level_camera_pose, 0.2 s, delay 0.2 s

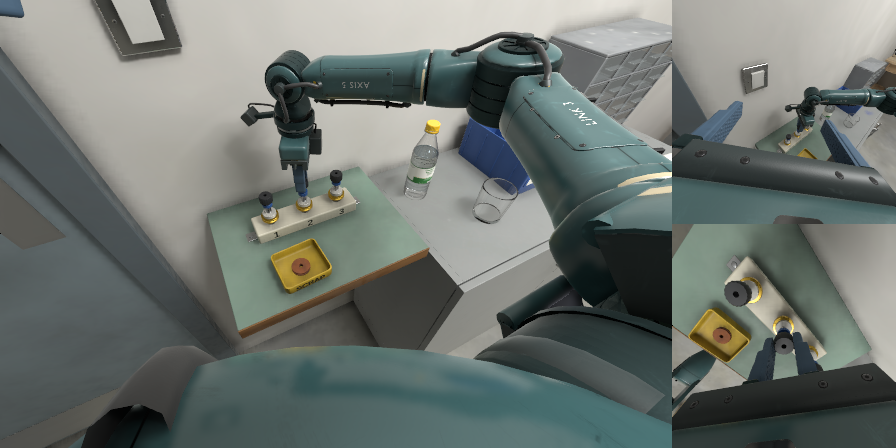R -72 396 464, -1 100 2, 2 -2 100, 25. L -266 35 242, 29 33 90, 94 10 -34, 110. Base. Head -27 49. Camera 511, 0 75 66, 100 0 0
R482599366499600502502498600025 L434509310529533590594510466110 B500500500 E500500

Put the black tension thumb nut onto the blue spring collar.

R482601366499600502502498600019
